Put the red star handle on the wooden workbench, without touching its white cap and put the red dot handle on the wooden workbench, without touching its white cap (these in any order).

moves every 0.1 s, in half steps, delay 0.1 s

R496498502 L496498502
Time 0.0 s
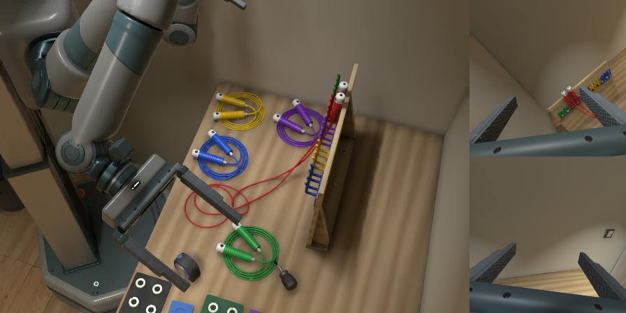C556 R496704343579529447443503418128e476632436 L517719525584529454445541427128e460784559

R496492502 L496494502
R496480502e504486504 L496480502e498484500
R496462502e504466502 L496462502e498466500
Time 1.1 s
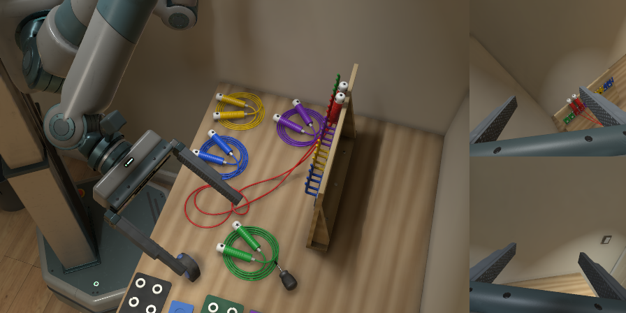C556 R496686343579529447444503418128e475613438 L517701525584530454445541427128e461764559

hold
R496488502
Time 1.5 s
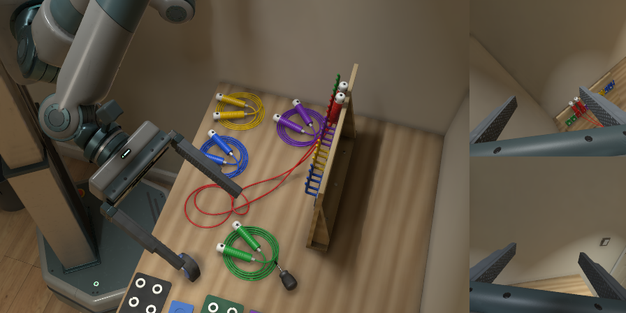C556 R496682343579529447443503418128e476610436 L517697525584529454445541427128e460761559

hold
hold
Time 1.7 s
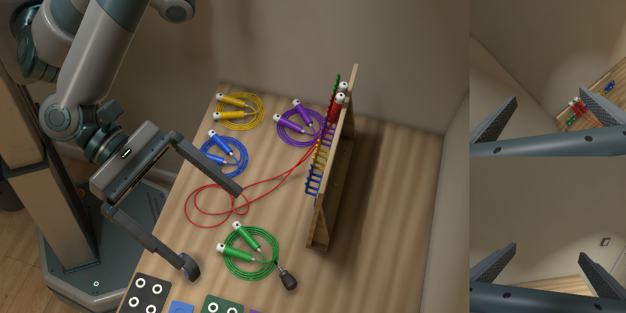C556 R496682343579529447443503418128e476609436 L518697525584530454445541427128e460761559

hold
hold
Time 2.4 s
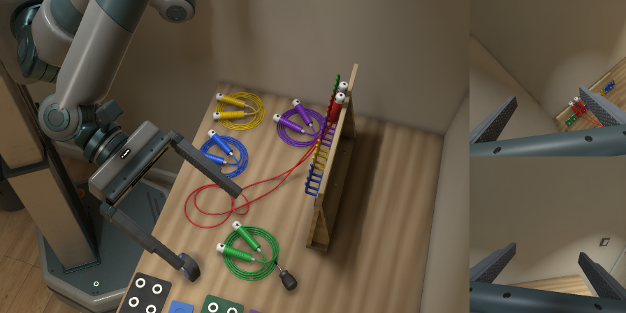C556 R496682342579530446443502418128e476610436 L517697525584529454445541427128e460761559

R485498487494506504500e530524502
R481498483492506506500e534526502
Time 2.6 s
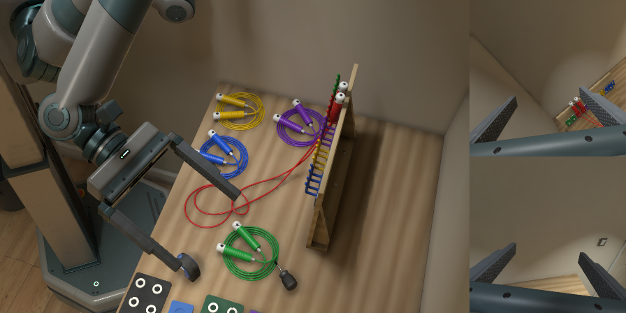C556 R495682341578530444442500419128e478611436 L517697525584529454445541427128e460761559

R479498479490508507500e538530502
R477496477488510509500e540536502
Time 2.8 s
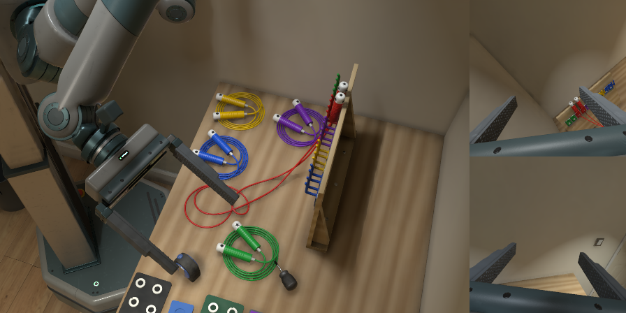C556 R494682340576530442440497420128e481613436 L517697525584530454445541427128e460761559

R475494473486510509500e544540502
R470492472487510511500e548546501
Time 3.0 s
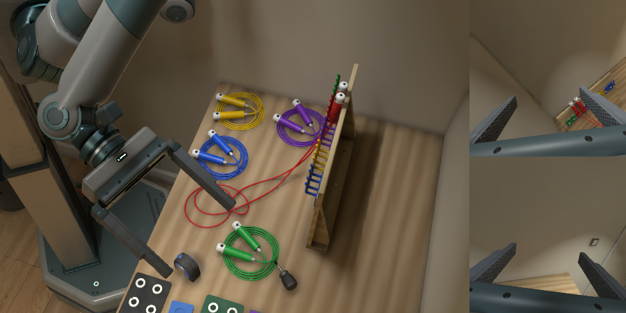C556 R492682338574530439438493422128e484616436 L517697525584529454445541427128e460761559

R468490470485512511500e552552501
R468488470483512513500e554556501
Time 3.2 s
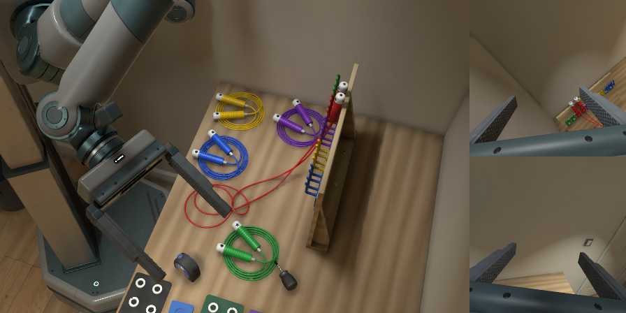C556 R490682335571530436436488424128e488619435 L517697525584529454445541427128e460761559

R466484470481512513500e556560501
R464480468479512515500e558566499
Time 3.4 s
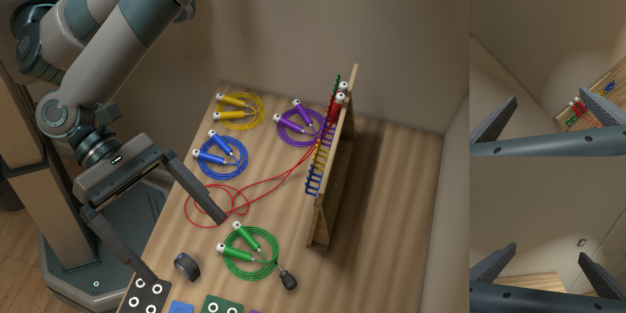C556 R488681333568529432435482427128e492624435 L517697525584530454445541427128e460761559

R464474468477512515500e560572497
R464470470473514517500e560580497
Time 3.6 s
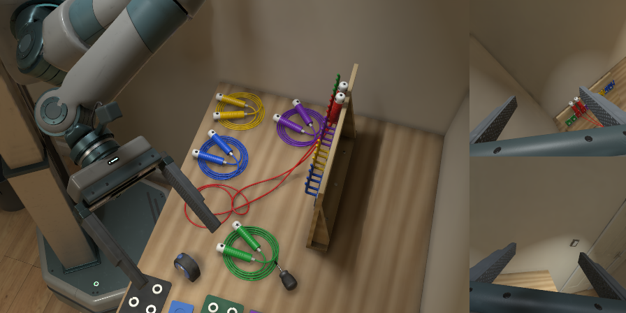C556 R485679330564528429433475430128e496629434 L517697525584530454445541427128e460761559

R464464472471514518500e562584497
R467458476469512520500e560590495
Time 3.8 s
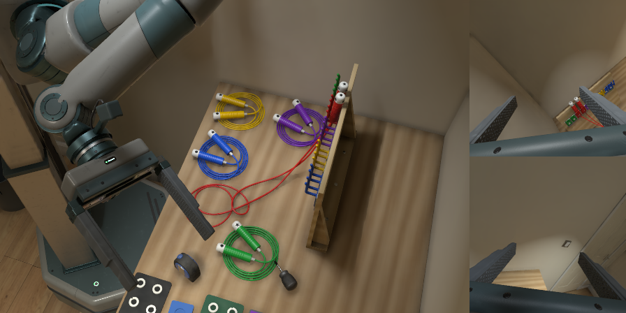C556 R482677327560526424432466435128e500635434 L517697525584529454445541427128e460761559

R469452478467512520500e558596493
R473448481467510522500e556602491
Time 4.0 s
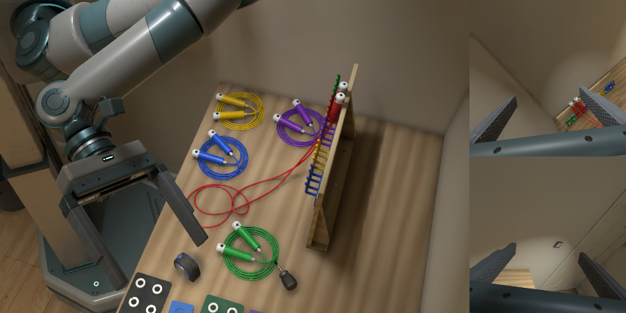C556 R480674326556523420432457440128e505642433 L517697525584530454445541427128e460761559

R477442485463510522500e552608489
R483436491461508524500e549612487
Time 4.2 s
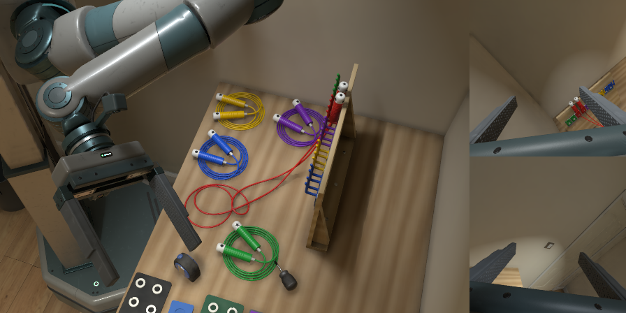C556 R479669324553519417434448446128e509649431 L517697525584530454445541427128e460761559

R488430497459508526500e545618486
R496426504459506528500e541620484
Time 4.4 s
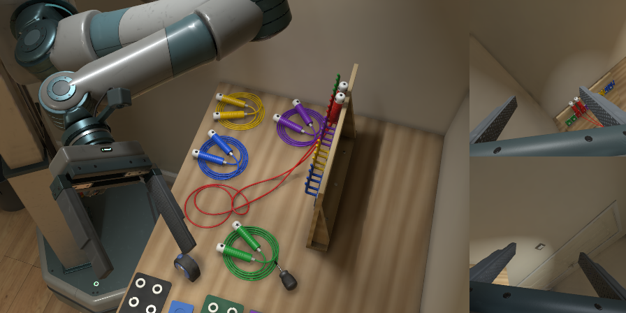C556 R478664323550513414437437454128e512658430 L517697525584530454445541427128e460761559

R505424512458504530500e535624480
R515424521456502530500e527626479
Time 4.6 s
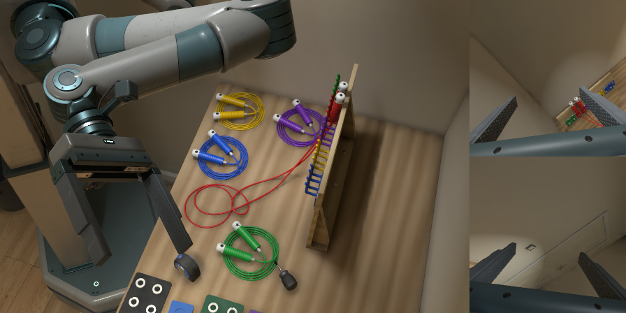C556 R478659324547508412442428462128e515667428 L517697525584530454445541427128e460761559

R526424529456500532500e523630477
R536426536454498534500e517634473
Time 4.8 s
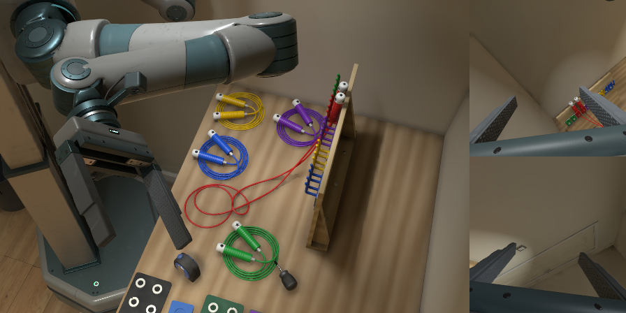C556 R480653326546502411449419471128e517676426 L517697525584530454445541427128e460761559

R548430546454496536500e508634470
R559436553452494539500e502634470
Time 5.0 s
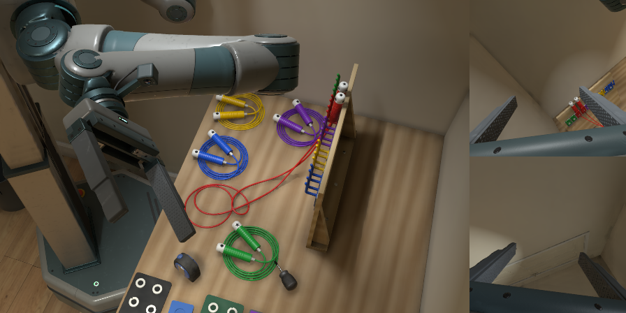C556 R483647329547496412458411482128e518686423 L517697525584530454445541427128e460761559

R569442560452492541500e494628466
R578452570452490543500e488628465
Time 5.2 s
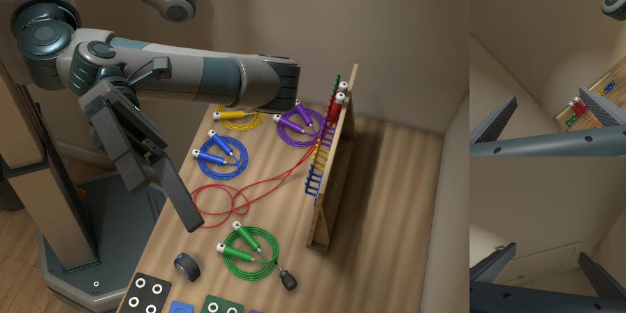C556 R489642333549490414468405493128e518696420 L517697525584530454445541427128e460761559

R586464576454488544500e482628459
R597478583454486544500e474626459
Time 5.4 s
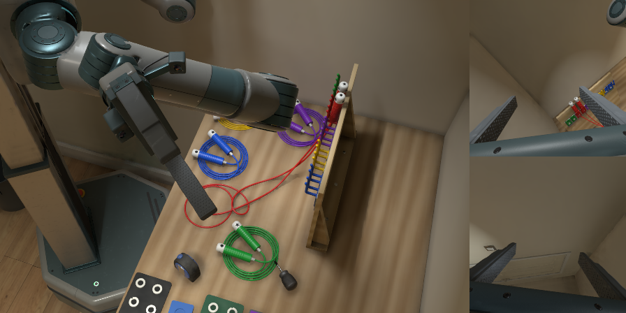C556 R496639338553486416480402504128e517706417 L517697525584530454445541427128e460761559

R603492587454486546500e466624456
R607508592454484548500e462620456
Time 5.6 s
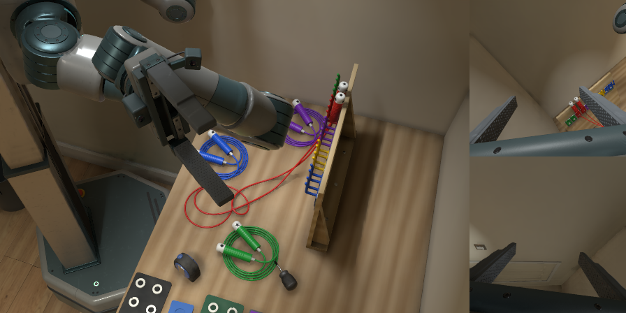C556 R504638345558483420493402516128e514715414 L517697525584529454445541427128e460761559

R609524594457484550500e455614452
R611542598457482552500e447608449
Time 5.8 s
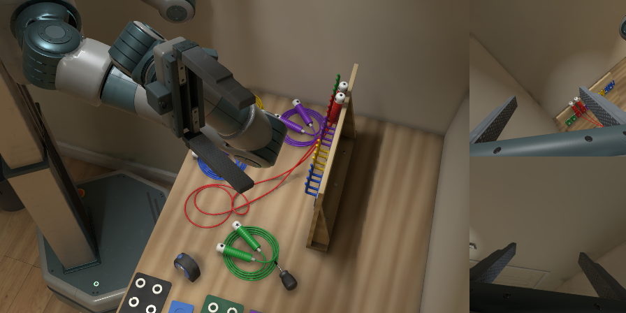C556 R513639352563482424505404527128e511724410 L517697525584530454445541427128e460761559

R613558600459480554500e445602449
R614574606459478554500e439596449
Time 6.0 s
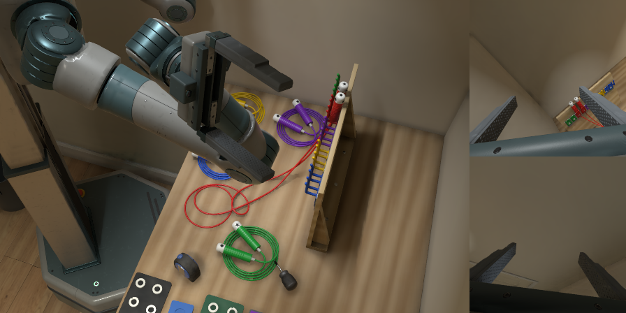C556 R522643359569483429518409539128e507732406 L517697525584530454445541427128e460761559

R616592616459476556500e435588447
R623612638457470560500e433580445
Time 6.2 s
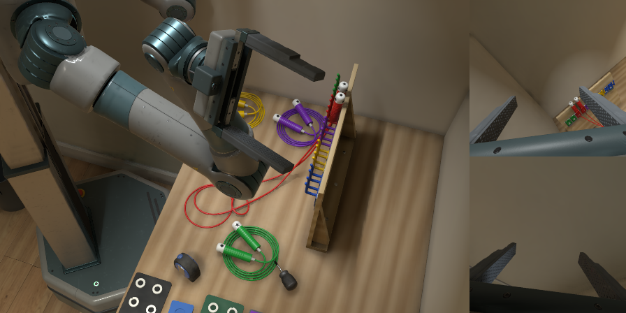C556 R532650368575487435528418549128e502739402 L517697525584530454445541427128e460761559

R625630662459464560500e437564447
R618634678463460558500e452544456
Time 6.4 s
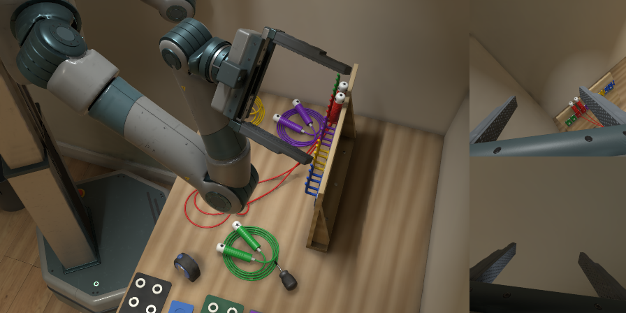C556 R542659379582493443537430561128e497745397 L517697525584529454445541427128e460761559

R602628685469458550500e466524468
R582618682476458543500e483506479
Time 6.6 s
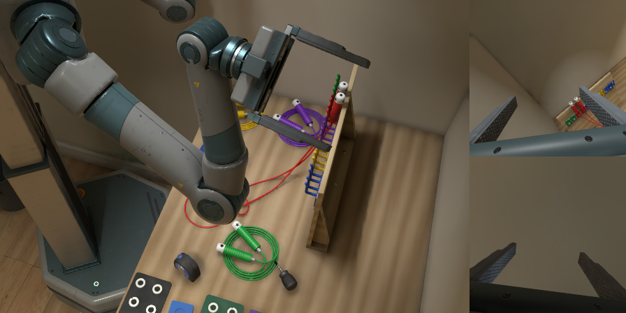C556 R552670393588501452539441571128e494747394 L517697525584530454445541427128e460761559

R565610673482460539500e493498484
R549606664484462535500e499490488
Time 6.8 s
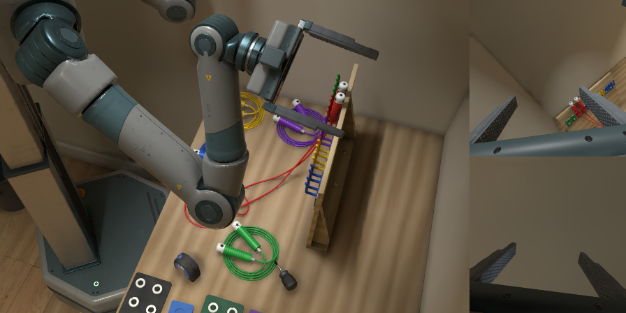C556 R558679407592508461537450578128e493747393 L517697525584530454445541427128e460761559

R534606650486464535500e501488490
R523610639488468533500e502488492 L496498500
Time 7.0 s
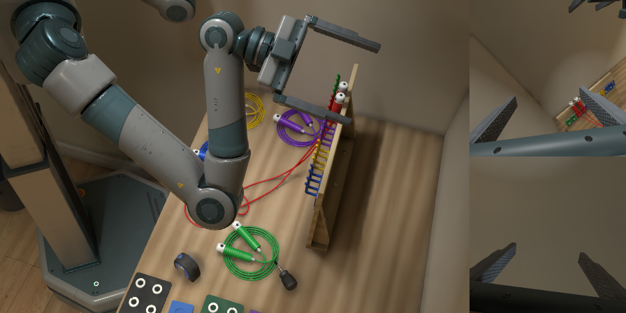C556 R562688419594515469534457583128e493747392 L517697525584529454445541427128e460761559

R513612626490472533500e504488494
R504616614490476533500e504488494
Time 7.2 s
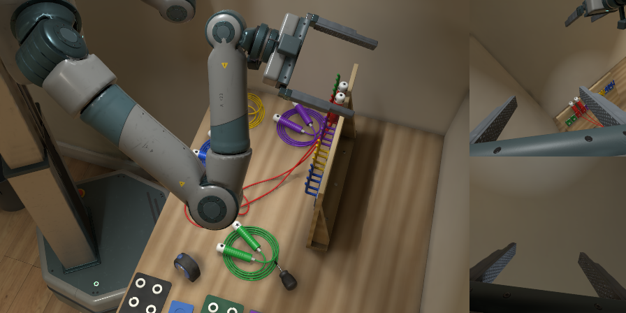C556 R563697429594523476532463587128e493746392 L517697525584529454445541427128e460761559

R495616600490478533500e502490494
R489614587488480533500e502488494
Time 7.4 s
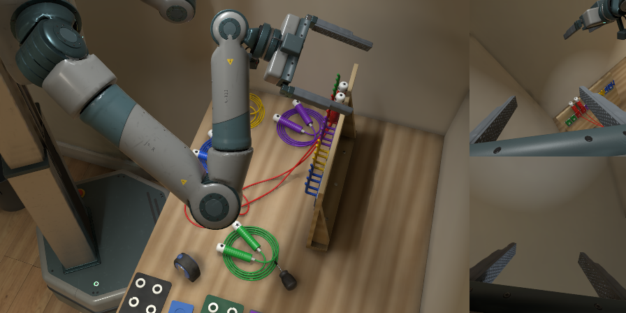C556 R564707438593530480530468590128e493745391 L517697525584529454445541427128e460761559

R482614575488484533500e504486492
R477612563488486531500e502490492
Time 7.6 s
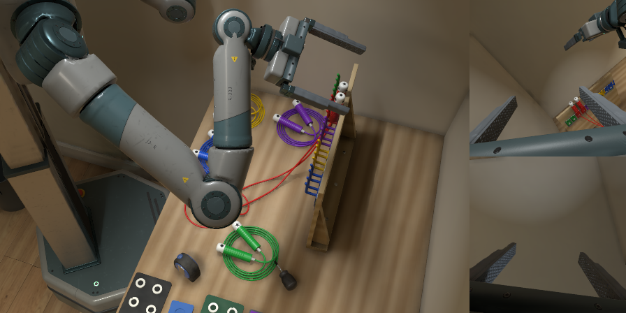C556 R563716444591538483528474592128e493744391 L517697525584529454445541427128e460761559

R473608552490488531500e500494494
R470602542489490529500e500492494
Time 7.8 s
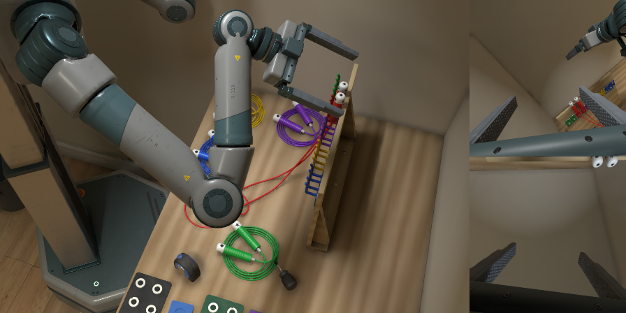C556 R561725448588544485527479594128e493743390 L517697525584529454445541427128e460761559

R470596534489492527500e500492494
R469588526489494525500e500492494
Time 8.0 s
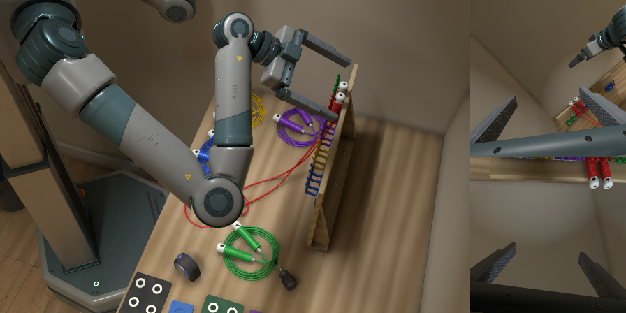C556 R559733451585550485526484595128e493743390 L517697525584529454445541427128e460761559

R467582520491496522500e500494494
R469574516491496521500e500494496
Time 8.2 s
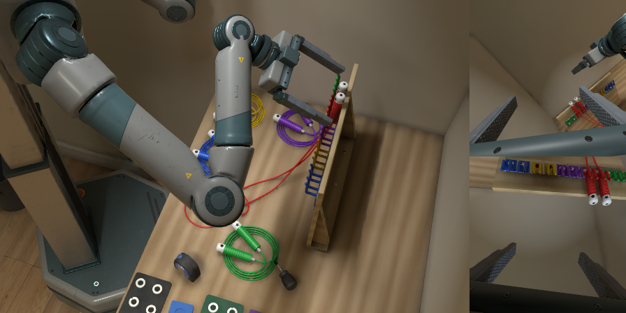C556 R557740453582555485526488596128e493742389 L517697525584529454445541427128e460761559

R469566512491498519500e502496496
R472558507493498516500e500496496
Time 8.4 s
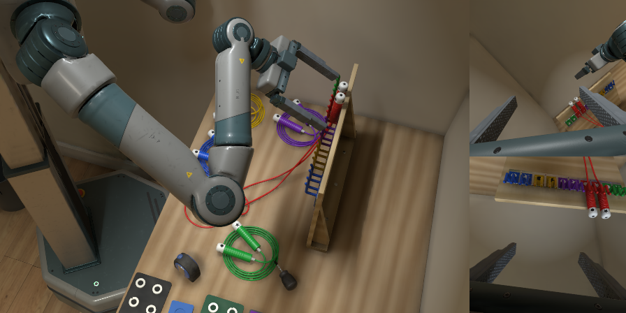C556 R555745454579559484526492596128e493742389 L517697525584529454445541427128e460761559

R474550505493498514500e500496496
R478540503495498512500e498500496
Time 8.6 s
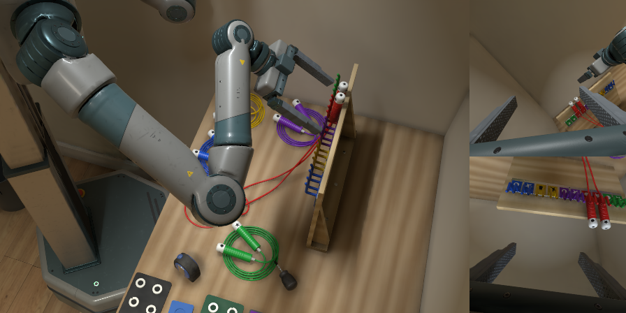C556 R553750454577562483526494597128e493742388 L517697525584529454445541427128e460761559

R480532501495500510500e500498498
R484524501e500498498
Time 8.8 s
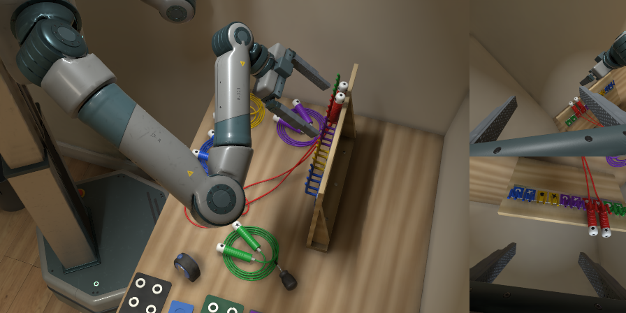C556 R552753454575564483525497597128e493741388 L517697525584529454445541427128e460761559

R488514501498500504500
R492508502
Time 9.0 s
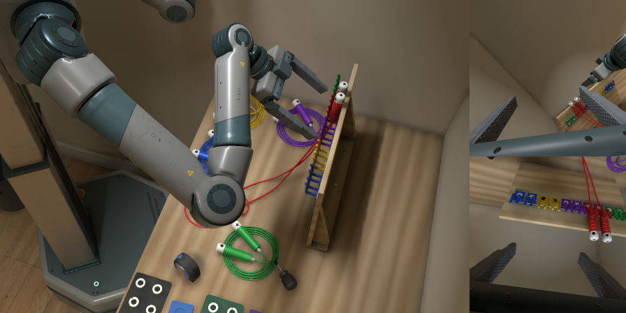C556 R551755454574565482526498597128e493741388 L517697525584529454445541427128e460761559

hold
hold
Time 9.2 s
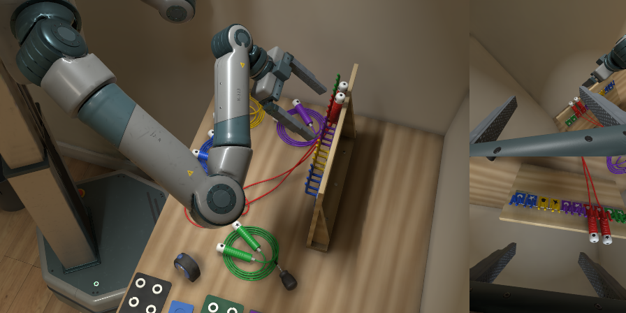C556 R551755454574565482525498597128e493741388 L517697525584529454445541427128e460761559

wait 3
R496496502
R494494502
hold
